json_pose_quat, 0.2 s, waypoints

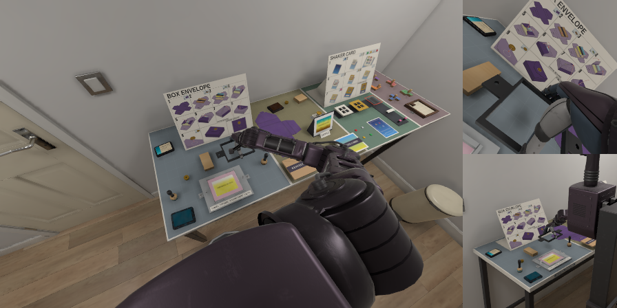R 476 -260 102, 0 0 -100, 100 -10 0, 81, tips 13 -21 98, 18 95 102, 4 94 104, -11 94 100, -23 83 88. Base. Head -29 57. Camera 112 -37 709, 47 -26 -84, -48 -88 0
{"arm": {"position": [0.476, -0.260, 0.102], "rotation": [0.002, 0.741, 0.672, 0.001], "gripper": 0.081, "thumb": [0.013, -0.021, 0.098], "index": [0.018, 0.095, 0.102], "middle": [0.004, 0.094, 0.104], "ring": [-0.011, 0.094, 0.100], "little": [-0.023, 0.083, 0.088]}, "base": [0.000, 0.000, 0.000], "head": [-0.497, 1.000]}

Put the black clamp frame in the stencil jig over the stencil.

{"arm": {"position": [0.439, -0.218, 0.102], "rotation": [-0.004, 0.741, 0.672, 0.004], "thumb": [0.010, -0.018, 0.098], "index": [0.018, 0.085, 0.105], "middle": [0.003, 0.085, 0.106], "ring": [-0.010, 0.089, 0.102], "little": [-0.024, 0.085, 0.087]}}
